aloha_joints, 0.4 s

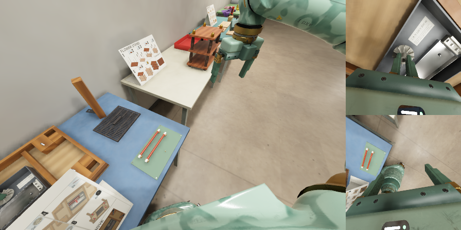R joints 119 58 -93 102 148 -127 90, 475 -314 392, 0 0 -100, 0 -100 0, 110. L joints 63 71 -89 48 124 -68 -30, 393 665 40, 1 -1 -100, -37 -93 0, 14. Torso joints 292. Base. Head -15 50. Camera 159 -19 623, 62 -17 -77, -26 -97 0
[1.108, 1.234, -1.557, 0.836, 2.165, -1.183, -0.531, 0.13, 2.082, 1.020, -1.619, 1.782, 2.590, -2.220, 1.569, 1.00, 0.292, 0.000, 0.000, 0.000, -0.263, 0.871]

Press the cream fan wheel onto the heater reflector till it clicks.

[1.112, 1.238, -1.556, 0.839, 2.165, -1.190, -0.527, 0.27, 2.079, 1.020, -1.618, 1.781, 2.588, -2.219, 1.568, 1.00, 0.293, 0.000, 0.000, 0.000, -0.263, 0.871]
